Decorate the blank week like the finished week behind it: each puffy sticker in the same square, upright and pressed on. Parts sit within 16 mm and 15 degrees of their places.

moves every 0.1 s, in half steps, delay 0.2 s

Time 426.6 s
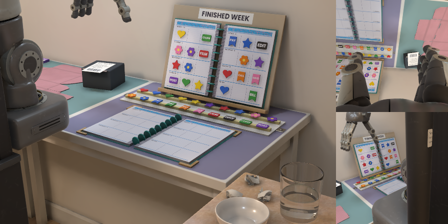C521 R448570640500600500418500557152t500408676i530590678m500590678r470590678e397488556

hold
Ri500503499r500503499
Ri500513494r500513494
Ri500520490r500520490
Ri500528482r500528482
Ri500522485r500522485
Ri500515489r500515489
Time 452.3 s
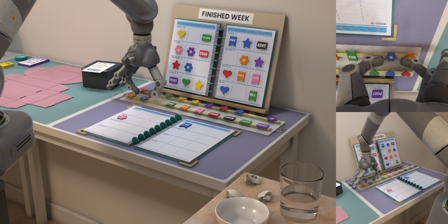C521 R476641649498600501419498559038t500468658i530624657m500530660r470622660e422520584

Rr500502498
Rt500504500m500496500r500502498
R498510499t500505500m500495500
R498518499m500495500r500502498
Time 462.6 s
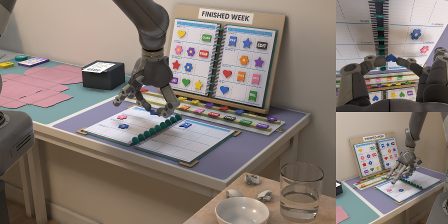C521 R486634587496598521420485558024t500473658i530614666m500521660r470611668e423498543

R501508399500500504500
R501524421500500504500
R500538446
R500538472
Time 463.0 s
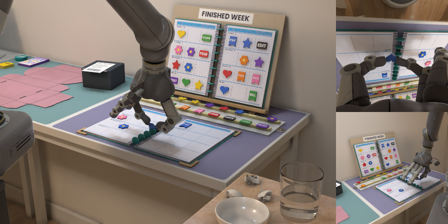C521 R486636566493597523420481557024t500473658i530614666m500521660r470611668e425497535

R500526489
R499514497
hold
hold
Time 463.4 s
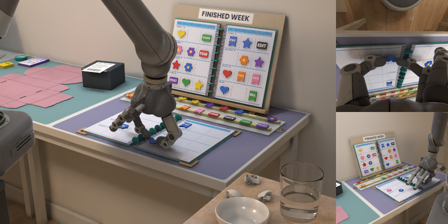C521 R486643562493597523420481557024t500473658i530614666m500521660r470611668e429499535

hold
R500502500t500501500m500498500
R500506500t500499500m500499500
Rt500498500m500502500
Rt500497500m500503500
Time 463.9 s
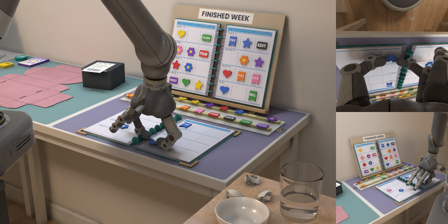C521 R486643562493597523420481557024t500473658i530614666m500521660r470611668e429499535

R500500500t500495500m500505500
R500500500498500499500t500494500i500503498m500508500r500504497
R503492499488502497500t500494500i500507495r500509494
R506486496478502496500i500508493r500511492
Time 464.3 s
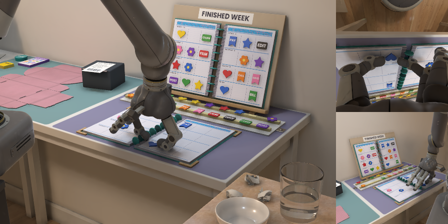C521 R486643562493597522420481557032t500470657i530614666m500525660r470611667e429499535

R517494485472502494500t500499500i500506495r500509493
R528508472472502494500t500501500i500505496r500505495
R523520479483500495500r500503497
R507526494i500504496r500503497
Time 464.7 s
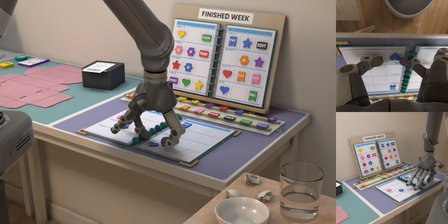C521 R490643558498600504421496561040t500466657i530620661m500530660r470622659e427499542

R498518499r500503497
Ri500504497m500501503
Rt500501501i500503497r500503497
Ri500504496m500502504r500503497
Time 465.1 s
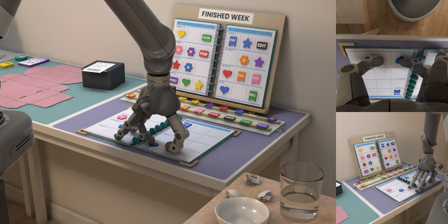C521 R491645557499600502421498561038t500467657i530622659m500529657r470619662e429501543

R500508500t500501501i500502498m500502505r500503497
R504490501
R511468504m500502506r500503497e482492502
R535452514m500501502r500503497
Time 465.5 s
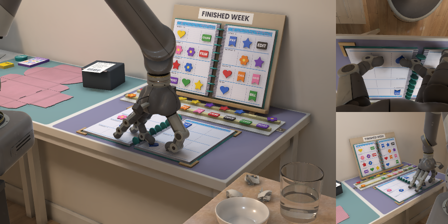C521 R491644557498600501421498561038t500468658i530625657m500530660r470618663e428500543

R560452523m500499499
R578472531m500499498
R589492535m500499498
R593500536500498500500r500506495
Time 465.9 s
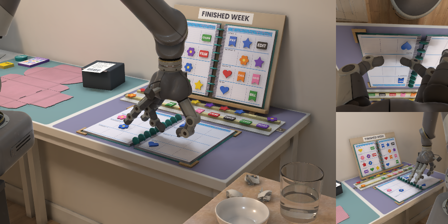C521 R503635562499600501421498561038t500468658i530625656m500530661r470616665e430502545

R592500534
R592500534
R591500536r500505496
R593500536501498498500r500505496
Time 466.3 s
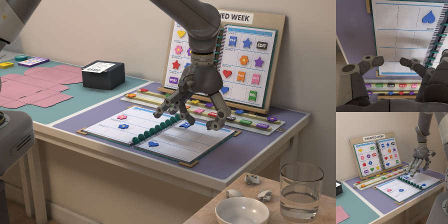C521 R523635570498600501420498560038t500468658i530625656m500530660r470618663e443512551

R594500535r500505496
R592502534r500504496
R589502535r500503497
R580504531
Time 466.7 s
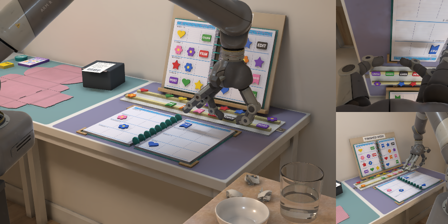C521 R544635578498600501419497559038t500468658i530625656m500530660r470622659e457528555

R573506527501498498500
R560512523
R543526517
R526526510
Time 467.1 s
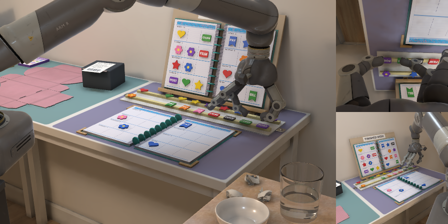C521 R561637585497600501419497559038t500468658i530625656m500530660r470624657e468547557

R511516504
R502506501
R500502500
hold
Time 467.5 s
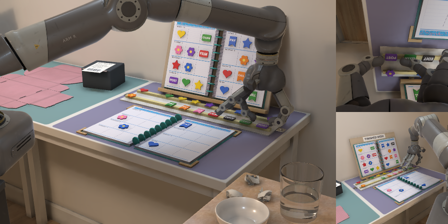C521 R563641586498600501419498559038t500468658i530625656m500530660r470624657e471554557

hold
hold
R500508500t500505500m500495500
R500518500
R500514500m500495500
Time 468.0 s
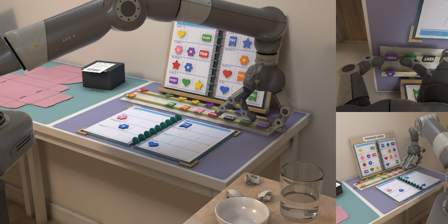C521 R563641586498600501419498559037t500469658i530625656m500529660r470624657e471554557

R500504500t500504500m500495500
Rm500495500
Rt500498500m500495500
Rt500499499m500499499
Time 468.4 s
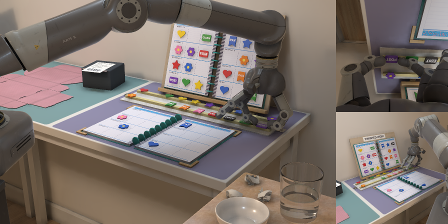C521 R563643586498600501419498559026t500473658i530625656m500523661r470624657e471555557

Rt500501498i500497503m500497498r500497502
Ri500493506r500493506
Rt500502499i500493506m500497499r500493506
R500492500i500494505r500494505
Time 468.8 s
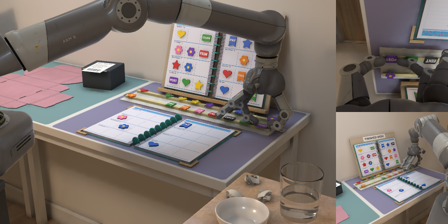C521 R563643586498600501419498559026t500472657i530623659m500522660r470622659e471555557

R498482499i500494505r500493506
R492470499i500495504r500494504
R482462502
R458464503i500499500r500500499e463430513
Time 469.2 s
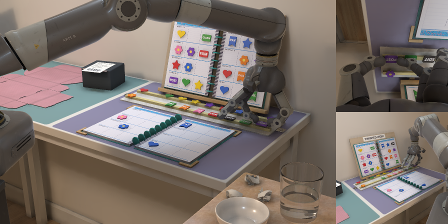C521 R562640586498600501419498559026t500472658i530615665m500522660r470614666e470552557

R432472503r500499501
R414482505i500499500
R403494505i500497502
R397500505
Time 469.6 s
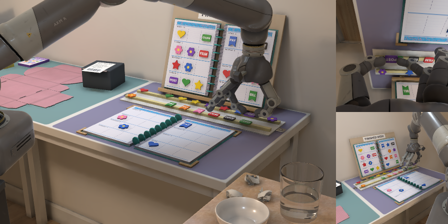C521 R546634587499600502419498559026t500472658i530613666m500522660r470612667e460534559

R395500504r500500499
R395500504
R395500504r500500499
R396500507
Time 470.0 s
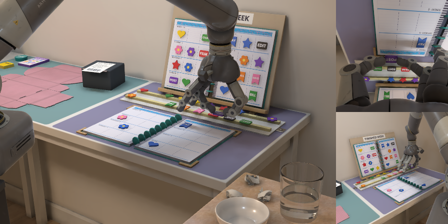C521 R526634587499600502419498559026t500472658i530611668m500522660r470610668e445517558

R396500507
R397500505
R398500503
R397500505
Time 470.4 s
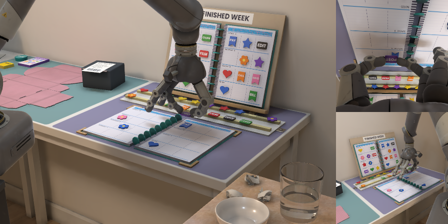C521 R503634588499600502419498559026t500472658i530610668m500522660r470611667e431506556

R399500506
R399500506
R397500505
R397500505
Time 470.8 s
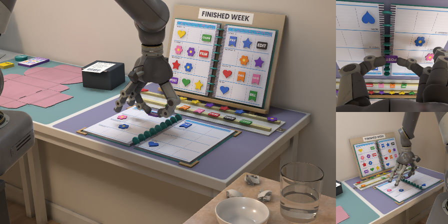C521 R480634589499600501419498559026t500472658i530610668m500522660r470611667e418498551

R397500505
R399504506
R401510506
R423526504
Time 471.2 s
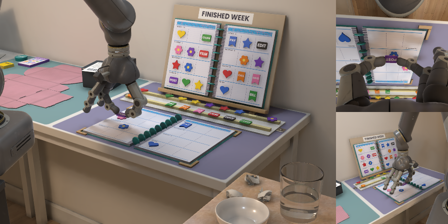C521 R457634590499600501419498559026t500472658i530610668m500522660r470611667e406493545

R450542502
R476542501501500503500
R489530500
R497514501
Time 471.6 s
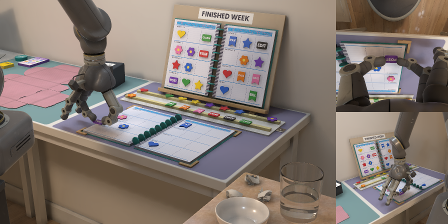C521 R445642590498600501419498559026t500472658i530610668m500522660r470611667e405493547

R500506500
hold
hold
R500502500t500502500r500500501
